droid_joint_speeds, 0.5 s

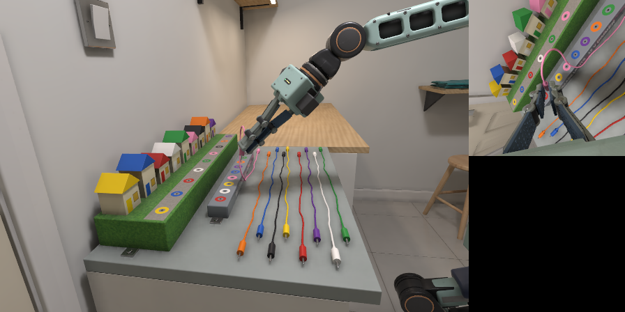R joints -15 9 -11 93 7 34 40, 659 64 135, 69 10 -71, -44 -73 -52, 10. Torso joints 46. Base. Camera 559 659 303, 21 -93 -31, -98 -21 -5

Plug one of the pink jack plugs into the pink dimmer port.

[0.45, 0.07, 0.27, 0.04, 0.52, -0.27, -1.62, 1.00, 0.000, 0.000, 0.000, 0.000]
